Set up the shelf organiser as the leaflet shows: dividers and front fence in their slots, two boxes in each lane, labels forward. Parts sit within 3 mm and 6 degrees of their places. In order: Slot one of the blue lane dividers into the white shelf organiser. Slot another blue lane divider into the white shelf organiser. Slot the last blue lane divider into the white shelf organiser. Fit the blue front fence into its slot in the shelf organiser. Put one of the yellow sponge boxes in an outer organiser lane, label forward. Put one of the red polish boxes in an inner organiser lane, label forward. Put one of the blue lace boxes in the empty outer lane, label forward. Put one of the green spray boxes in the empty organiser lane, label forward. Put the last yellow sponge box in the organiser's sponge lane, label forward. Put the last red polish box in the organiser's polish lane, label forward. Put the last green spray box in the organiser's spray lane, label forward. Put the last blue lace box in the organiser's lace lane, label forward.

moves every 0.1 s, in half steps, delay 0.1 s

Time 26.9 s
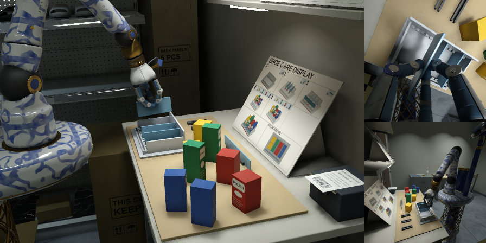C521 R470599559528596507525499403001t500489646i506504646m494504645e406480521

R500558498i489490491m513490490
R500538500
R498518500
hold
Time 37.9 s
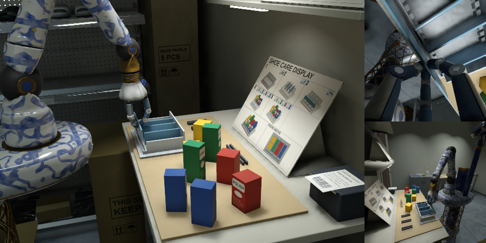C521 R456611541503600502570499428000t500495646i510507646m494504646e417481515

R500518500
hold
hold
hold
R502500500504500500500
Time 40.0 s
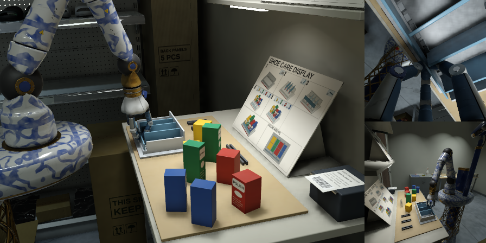C521 R457619541503600507570503429000t500495646i510507646m494504646e425484517

hold
hold
R500502500t500496500i503502500m496501500
hold
Rt500496500i504502500m496501500
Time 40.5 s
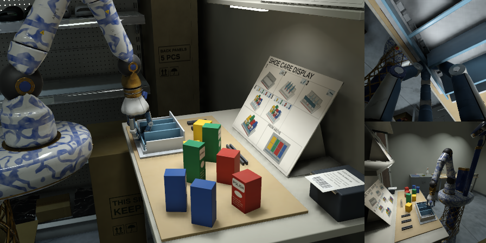C521 R457620542503600506571502429003t500494646i512508646m493505646e425485517

Rt500495500i504502499m495502500
Rt500493501i502501500m495503501
Rt500492502i500500501m495503501
Rt500491502i499499501m496503501
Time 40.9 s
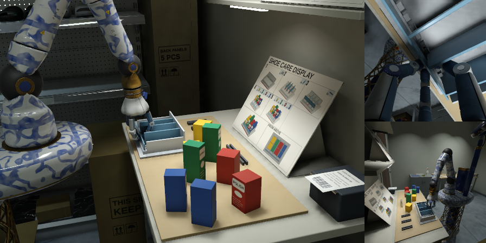C521 R457620542503600506571502429013t500488646i515510645m488507646e425485517

Rt500490502m494503502
Rt500491502m496502502
Rt500490502m500500501
Rt500490501i501500500m502499499
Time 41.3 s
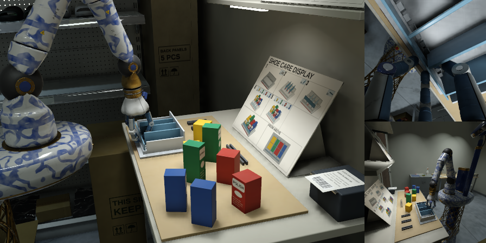C521 R457620542503600506571502429024t500477649i514509646m483510647e425485517

Rt500491501
R500498500t500491500
R500494500t500491500
R500488500t500491500e496494488
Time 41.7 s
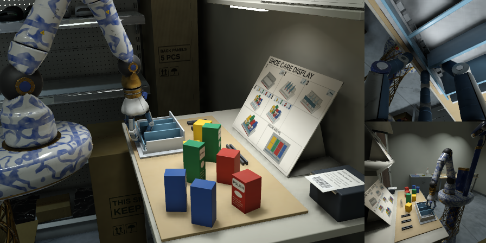C521 R457620542503600506571502429032t500464650i515509646m485509646e425485517

R500478500t500491500
R502464496t500491499
R508438490500504500500t500491499
R518420478500510502500t500491499
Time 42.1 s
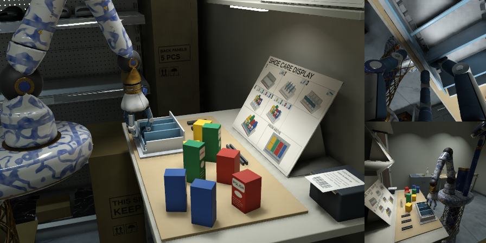C521 R458614541503600506570502429039t500452650i515509647m485509646e419481512

R540428454498520502500t500491499
R560450434498528504500t500491498
R573474419498534504500t500492498
R579490413496538504500t500493498
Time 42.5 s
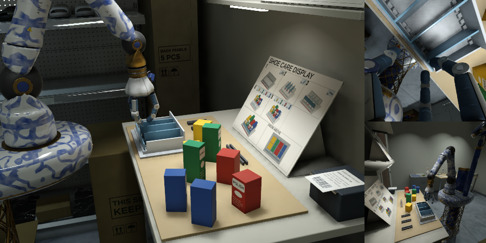C521 R465601533503600506561503421046t500442649i515509646m485509646e415478506

R581500409496540504500
R581502409496538502500
R581500409496538502500
R579500409496538502500
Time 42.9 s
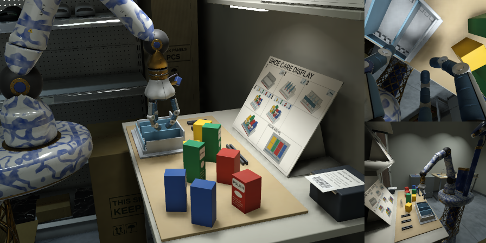C521 R482600514501600504536503407050t500436647i515509647m485509646e424481504

R575504415496536500500
R567508424496534500500
R550514446496524500500
R530520466498514498500
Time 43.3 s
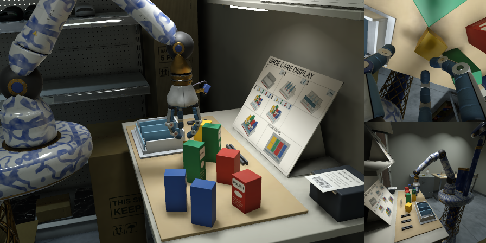C521 R499601494499600501507501400050t500435647i515509647m485509646e438489501

R514516486498506498500
hold
hold
hold
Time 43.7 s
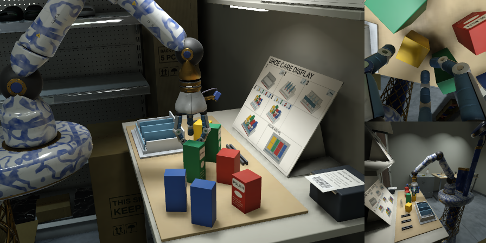C521 R502604491500600500503500400050t500435647i515509647m485509646e440490501

hold
R498508500
R498518502
R500526502500502500500
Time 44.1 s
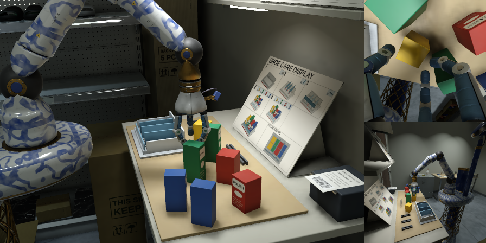C521 R502605492500600500503500400050t500435647i515509647m485509646e440490501

R500526502
R500518504
R500508506
R500502506
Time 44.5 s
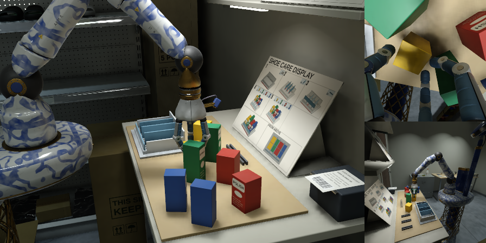C521 R502610492500600500502500400050t500435647i515509647m485509646e442492501

hold
hold
R500498500
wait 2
R500500500t500512500i497498500m503498500
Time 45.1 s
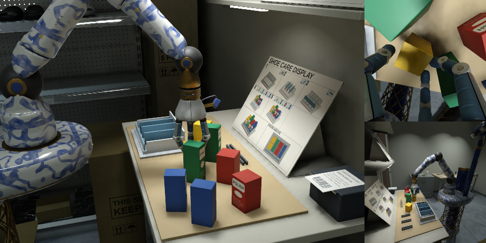C521 R502610493500600500502500400050t500435647i515509647m485509646e442493502

R500502500t500517500
Rt500517500
Rt500501500i498498499m502499499
Rt500502500i494495497m506495497
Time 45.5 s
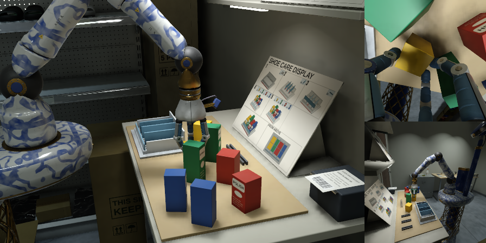C521 R502610493500600500502500400042t500446647i513509647m487509647e442493502

hold
Rt500505500
Ri497497498m502497499
R500498500
R498484506500498500500
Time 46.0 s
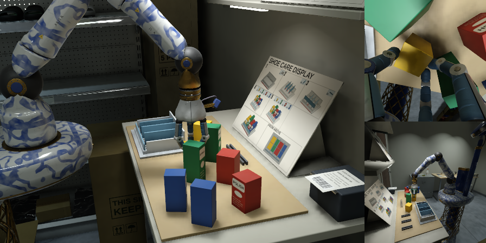C521 R502610493500600500502500400038t500444647i510508646m490507646e442493502

R494466516
R484440542500496500500i499496499
R474420566500494500500
R467410590500490500500
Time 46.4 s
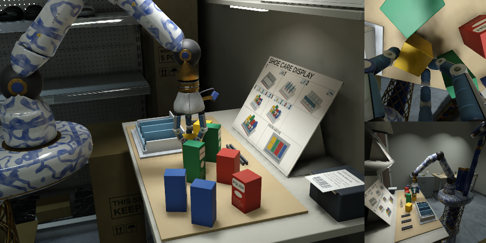C521 R501603497500600500504500400038t500444647i510508646m489507646e438489503

R461414604500490502500
R459436610500490502500
R461460612502488500500
R461482610502488500500m501496499
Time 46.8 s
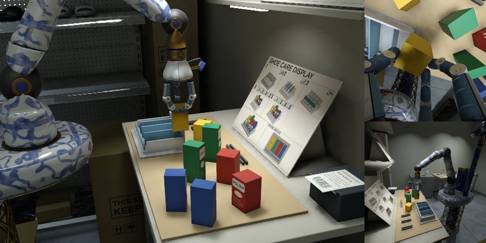C521 R493586518500600500511500401039t500444647i511507646m490507646e424482508

R461494612502488502500
R459502612500488502500
R461506610500490502500
R463520602502490500500
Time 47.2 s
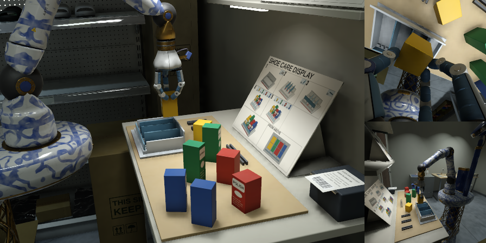C521 R483584545500600500521500402039t500444647i511507646m489507646e419482516

R467536590502490500500e512516534
R476540566
R486532542502496500500
R492516518
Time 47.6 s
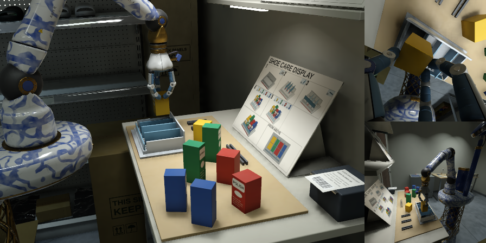C521 R478590560500600500526500403039t500444647i511507646m489507646e421484521

hold
R500500500
hold
hold
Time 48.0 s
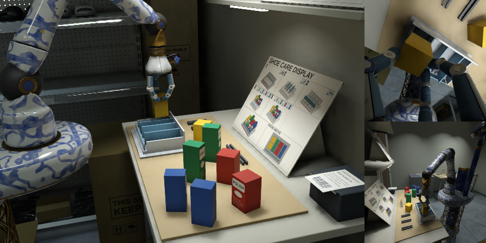C521 R477592563500600501527500404039t500444647i511507646m489507646e422485523

R504500500500500502500
R506500502500500504500
R506504504
R502506502
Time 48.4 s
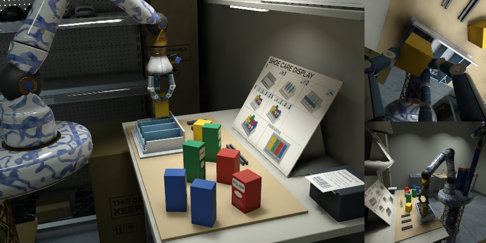C521 R477593563499600501527501404039t500444647i511507646m489507646e423486523

R500514500
R500524500
R502534500
R502540500
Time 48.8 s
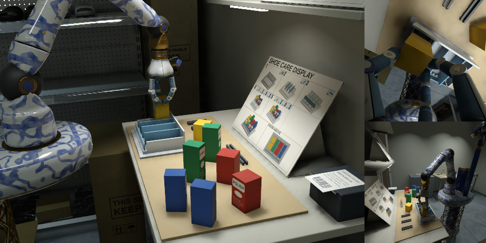C521 R478597564498600501527501404039t500444647i511507646m489507646e425488525

R502542500
R500540500
R500532498500500500500
R500522498
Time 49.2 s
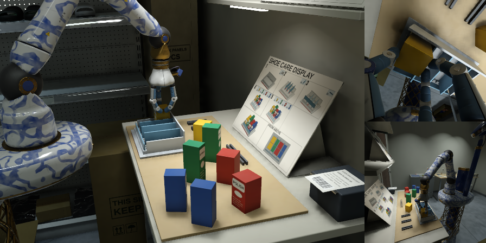C521 R478605564498600500527501404039t500444647i511507646m489507646e428490527

R500514500
R500508500i499496499m500497499
hold
hold
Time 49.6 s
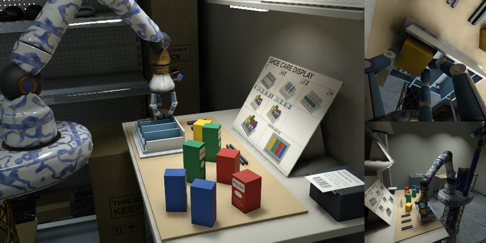C521 R478608564498600500527501404039t500444647i511507646m489507646e429492528

Rt500496500i501501500m499501500
hold
Rt500496500m499501500
Rt500496499i502500500m498501500
Rt500496499i501500500m499500500
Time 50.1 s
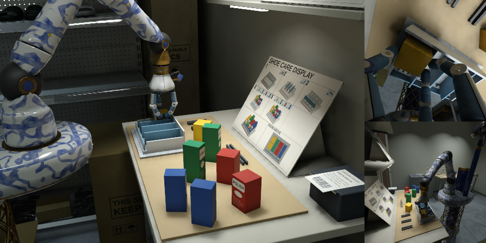C521 R478608563498600500527501404043t500440647i511508646m488508646e429492528

Rt500497500
hold
hold
Rt500499500
Rt500498500
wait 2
R502494496t500499500
